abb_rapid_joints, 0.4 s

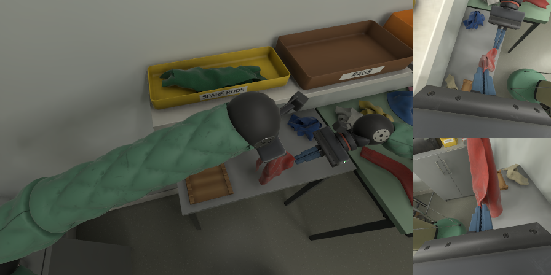R joints 67 62 -63 126 117 -52 -41, 617 -118 177, -1 85 -53, 100 3 4, 1. L joints 103 44 -78 123 99 -72 -3, 628 13 325, 22 -47 -85, -97 -12 -19, 2. Torso joints 505. Base. Camera 417 211 748, 52 -9 -85, -21 -98 -3
T_ROB_R: MoveAbsJ [66.9,61.8,-63.1,125.7,116.9,-51.5,-41.3], vmax, fine, tool0;
T_ROB_R: g_MoveTo 1.5;
T_ROB_L: MoveAbsJ [102.8,43.7,-78.2,123.4,99.2,-71.8,-3.0], vmax, fine, tool0;
T_ROB_L: g_MoveTo 1.8;
Set_torso [504.8];
Set_base [0.0,0.0,0.0];

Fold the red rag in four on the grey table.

T_ROB_R: MoveAbsJ [75.5,63.1,-65.3,127.8,106.1,-61.1,-29.7], vmax, fine, tool0;
T_ROB_R: g_MoveTo 0.0;
T_ROB_L: MoveAbsJ [104.8,42.8,-81.1,124.4,96.8,-74.6,-1.2], vmax, fine, tool0;
T_ROB_L: g_MoveTo 0.0;
Set_base [-0.1,0.0,0.0];
